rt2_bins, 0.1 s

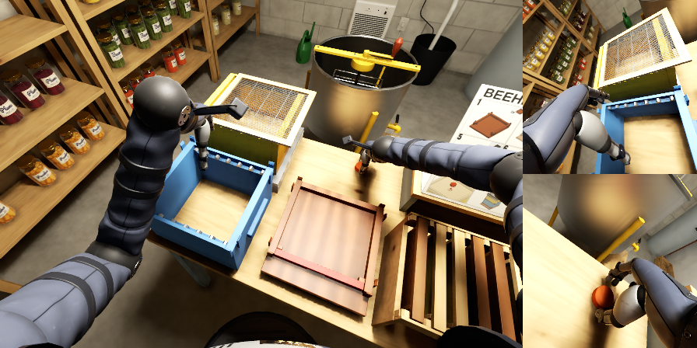R 657 -385 34, 0 0 -100, 91 -42 0, 52, tips 15 14 125, 24 81 125, 6 80 125, -10 41 65, -22 39 59. L 510 109 313, 0 0 -100, -100 0 0, 96, tips 15 12 123, 21 -106 124, 4 -106 125, -13 -107 122, -28 -104 102. Base. Camera 123 -3 725, 59 -2 -81, -3 -100 0

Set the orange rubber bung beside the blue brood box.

0 128 128 126 128 128 128 139 128 129 128 128 126 128 128 126 128 128 128 128 128 128 128 128 128 128 128 128 128 0 128 128 128 128 128 128 128 128 128 128 128 128 128 128 128 128 128 128
